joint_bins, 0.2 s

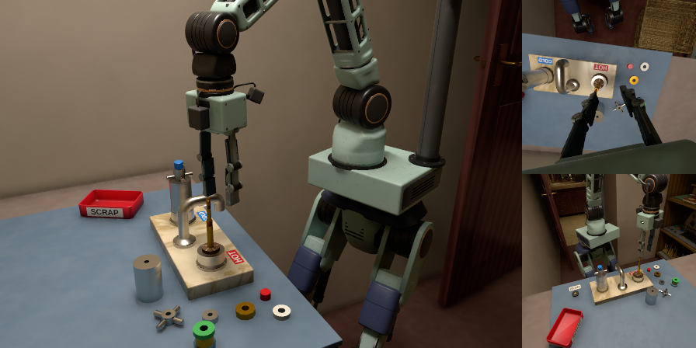R joints 15 17 17 101 -5 63 2, 488 -2 224, -1 1 -100, -4 100 1, 51. Torso joints 363. Base. Camera 992 601 581, -66 -65 -39, -70 71 0

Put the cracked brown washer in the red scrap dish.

136 128 124 126 129 129 115 94 128 128 128 128
